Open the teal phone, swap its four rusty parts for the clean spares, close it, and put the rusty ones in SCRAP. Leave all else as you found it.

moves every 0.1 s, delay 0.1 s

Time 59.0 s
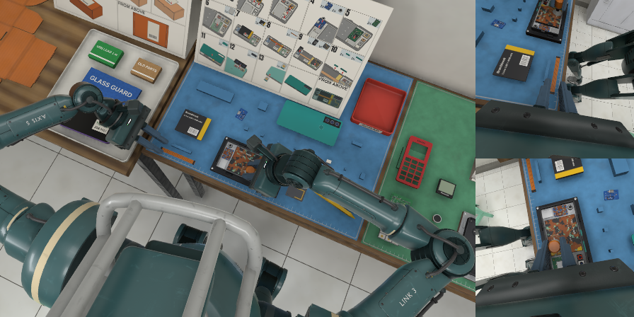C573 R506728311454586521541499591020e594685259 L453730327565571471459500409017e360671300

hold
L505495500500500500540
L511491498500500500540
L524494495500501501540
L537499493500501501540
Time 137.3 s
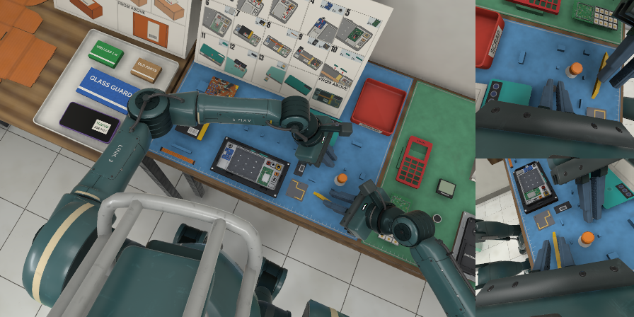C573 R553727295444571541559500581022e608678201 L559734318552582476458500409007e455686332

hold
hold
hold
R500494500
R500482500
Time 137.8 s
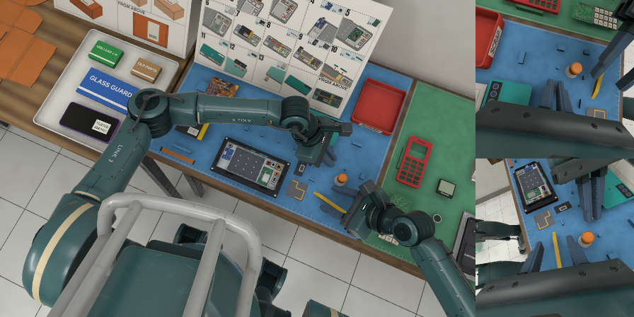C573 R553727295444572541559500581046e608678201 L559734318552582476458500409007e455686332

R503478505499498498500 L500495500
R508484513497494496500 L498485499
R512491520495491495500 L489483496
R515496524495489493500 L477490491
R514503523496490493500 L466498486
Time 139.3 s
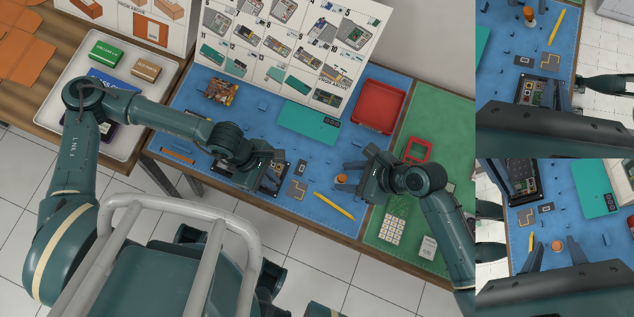C573 R561725307448582524542500591046e608683221 L522730302552582476457501410007e422683338

hold
hold
hold
R499508501
R499514501e499502503
R499514501e500500500 L500502500
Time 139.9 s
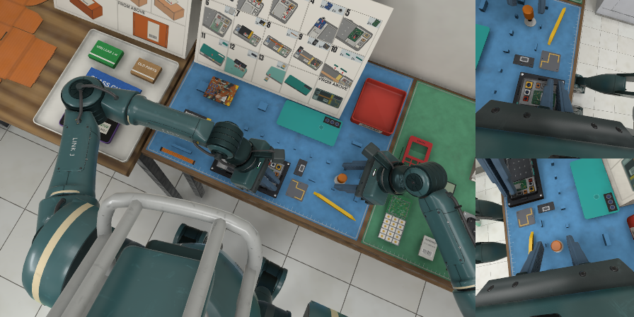C573 R561726308448582524542500591046e608683221 L522730302552582476457500410007e422684338

R499509501 L500503500
R500505501 L500503500
R500502500500499500500 L500502500
hold
hold
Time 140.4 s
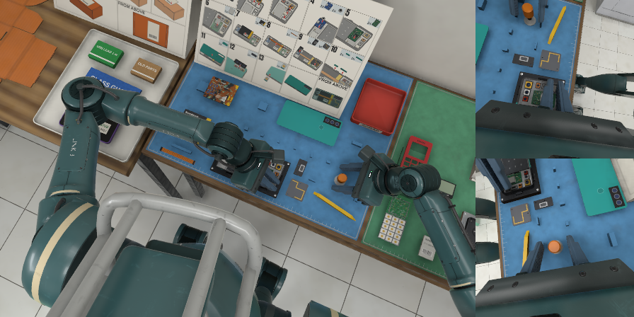C573 R561731308448582523541500591046e608684222 L522731302552582476457500410007e422684337

hold
L500501500500500500505
hold
hold
hold
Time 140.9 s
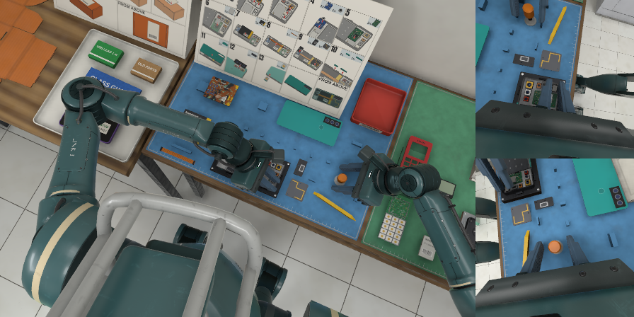C573 R561731308448582523541500591046e608684222 L522731303552582476457501410012e422684337

hold
hold
hold
L500499499
L500498499
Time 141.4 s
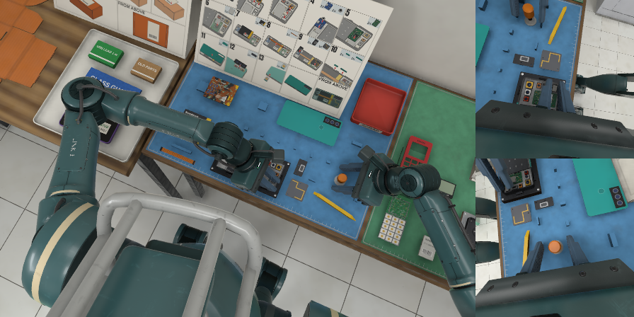C573 R561731308448582523541500591046e608684222 L522731303552582476457501410012e422684337

L500497499
L500497500
hold
hold
hold
L501501501500499500487
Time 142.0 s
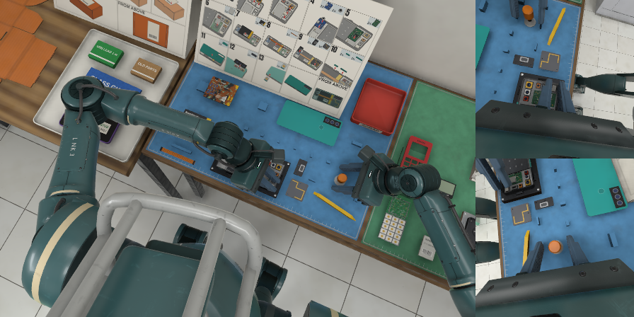C573 R561731308448582523541500591046e608684222 L522730302552582476457500410012e422684338

L501502502
L501502502500499500500
L501502501
L500503500
L500503500
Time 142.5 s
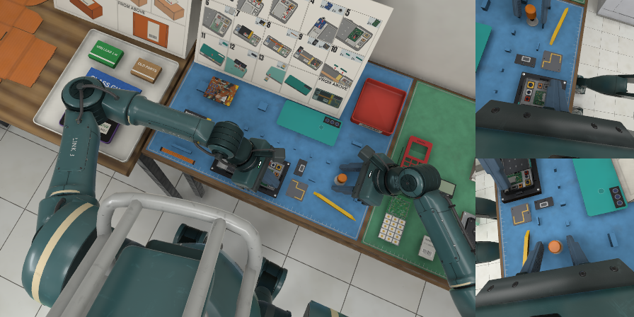C573 R561731308448582523541500591046e608684222 L523730303552582477459500409000e422684337

L500504500
L500505500
L500506500
hold
L500507500
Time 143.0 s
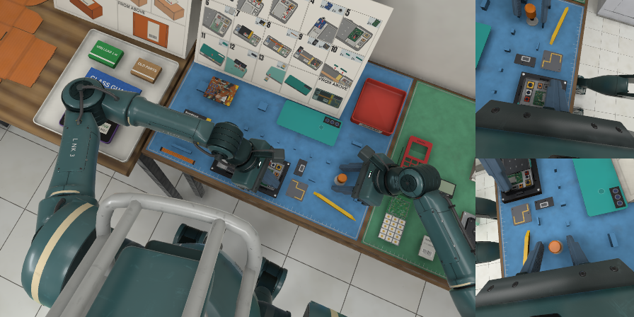C573 R560731308448582523541500591046e608684222 L523731303553582477458501409000e422684337

L500506500
L500503500
L500500500
L500497500
L500494500
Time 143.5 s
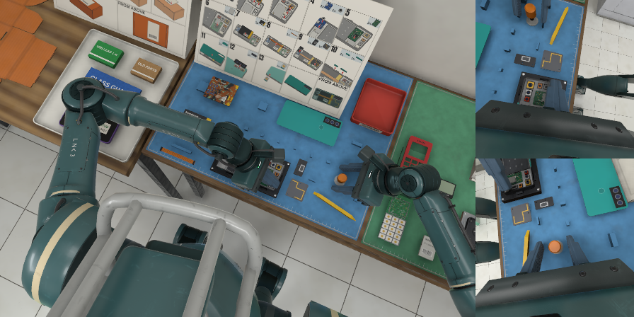C573 R561731308448582523541500591046e608684222 L523731303552582476458500409000e422684337

L500495500
hold
hold
R500500500500500500460 L500500500500500500519
R500500500500500500460
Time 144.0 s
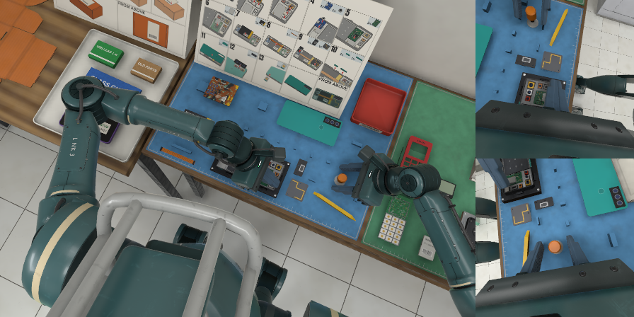C573 R561731308448582523541500591046e608684222 L523729303552582477458500409000e422684338

R500500500500500500460
R500500500500500500463
hold
hold
L500499500
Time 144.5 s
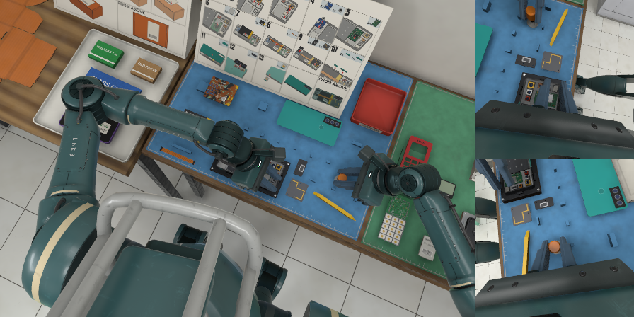C573 R561731308448582523541500591020e608684222 L523729303552582477458500409019e422684338

L497493501
R500499500 L492487503
R500489500 L481490507
R498478501 L469497511
R490475505 L459500514
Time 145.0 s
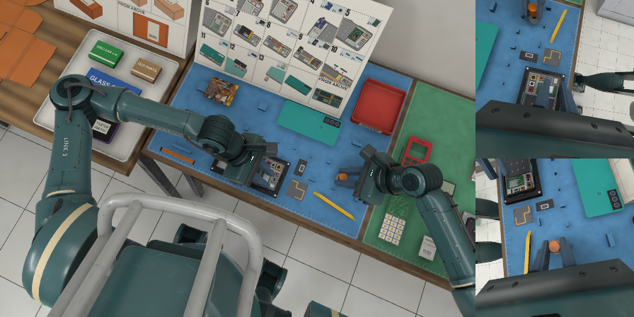C573 R561728308448582523541500591020e608683222 L517725305552582477459501409019e417681337

R480478510 L454501517e449495486
R469487514 L452501518e447491482
R460496518 L451500518
R455500520501500501500 L451500517
R454500521 L452500517499500500500
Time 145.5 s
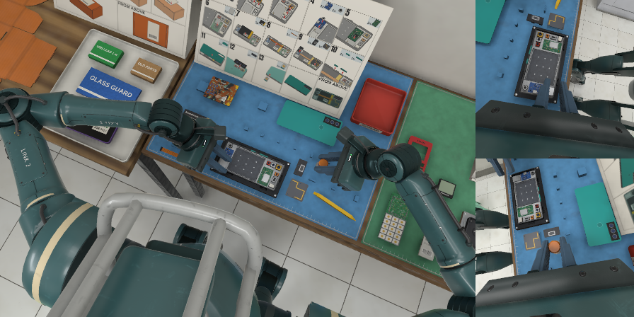C573 R545720315448582523541500591020e607683233 L490725315553582477459501409019e389678329

R454500521e485502539 L452500517
R453500521500499500500 L451500518
R453499521 L453500518
R453500520 L455501516
R453499521 L463500514
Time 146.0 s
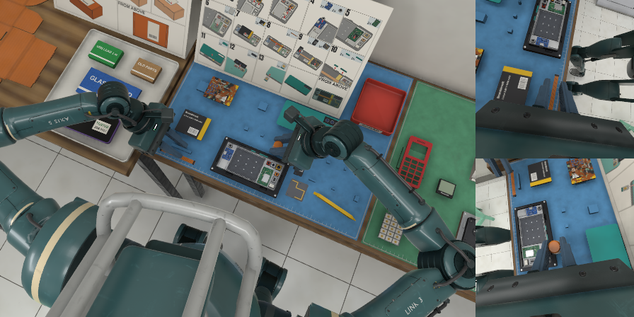C573 R519720326448582522540500592020e597685254 L464726324553582477459500409019e367673310

R453499521e471498537 L471500511500501500500
R453500521500499500500 L482503507
R453500521 L491506503
R453500520 L496505501
R455500520501500501500
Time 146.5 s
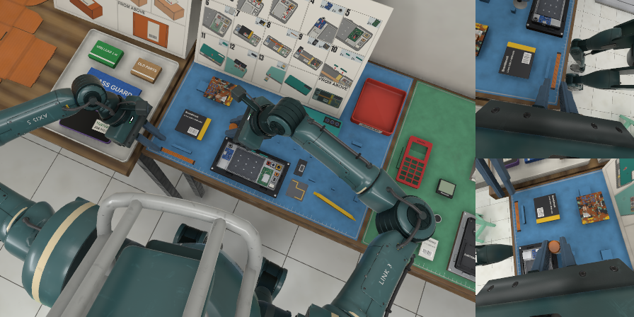C573 R492720337448582521538501592020e580685275 L452727328552582476458500409019e361671302

R458500518
R462500517501499500500e466494519
R470502514
R479505510
R489509504
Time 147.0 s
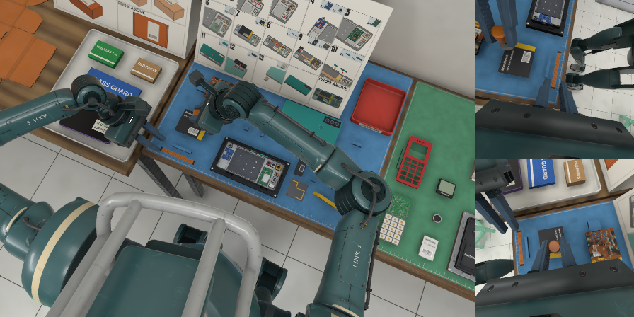C573 R472721346447582521538500593020e560684286 L452727328552582476458500409019e361671301

R497510501
R500507500
R501503500
hold
hold
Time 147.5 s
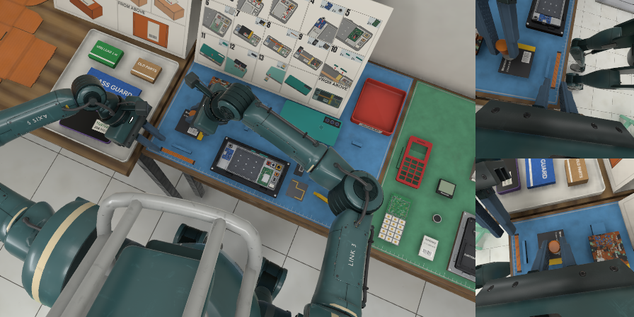C573 R470724347447582522538500593020e557686287 L452727328552582476458500409019e361671301

R500500500
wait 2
R500502500500501500500
R499504500500502500500
R500505499500503500500
R500505499
R500505499500501500500
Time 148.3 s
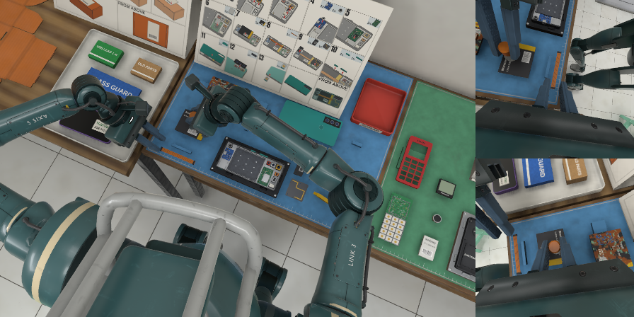C573 R470726347448582524541500591020e557687287 L452727328552582476458500409019e361671301

R500504500
R500503500
R500503500
R500503500
R500503500
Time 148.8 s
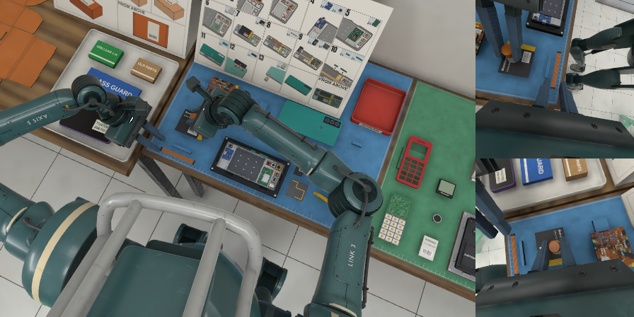C573 R470728347448582524541500591020e557688286 L452727328552582476458500409019e361671301

R500504500
R500500500
hold
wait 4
R500490500 L501506500
R502480498 L502512499
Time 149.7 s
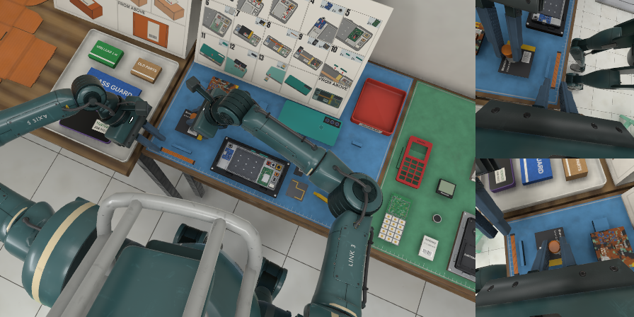C573 R470728347448582524541500591020e557688286 L452727328552582477458500409019e361671301

R510481492 L501512499
R519488485 L501508500
R529494478 L501504500
R535498473
R538500470e539501475
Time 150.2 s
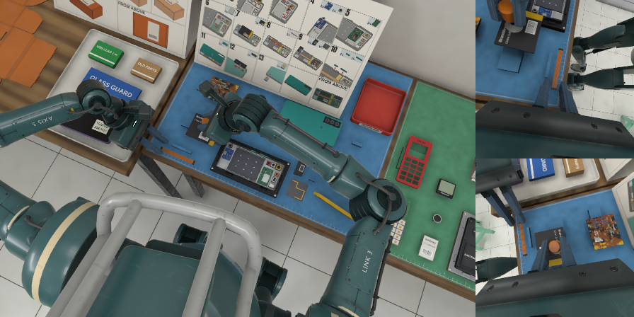C573 R480721339448582524541499591020e567685282 L452732328552582476458500409019e362672302

R538500470e538500472
R535501472e534500471
R533501473
R526501478
R520503484
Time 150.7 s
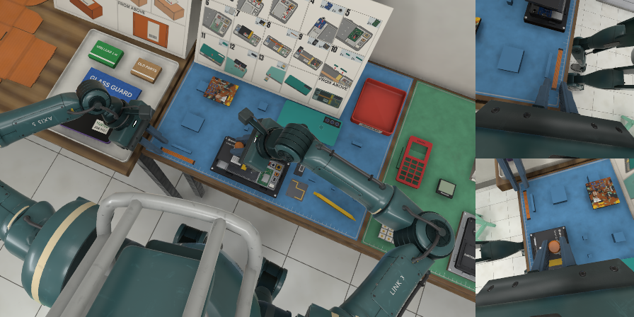C573 R500721323448582524541499591020e587686267 L452732328552582476458500409019e361671302

R511507492
R504509497
R501507499
hold
hold
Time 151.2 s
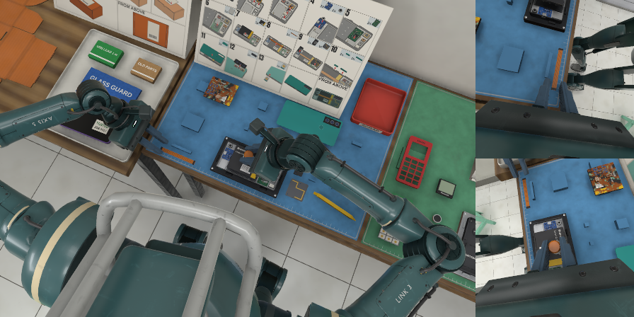C573 R504724320448582524541500591020e592688261 L452732328552582476458500409019e362671302

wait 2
R500504499 L500505500
R500508498 L500509500499499500500
R500507498500500501500 L500509500
R500504499 L499507500
R500502500500500500500 L500504500
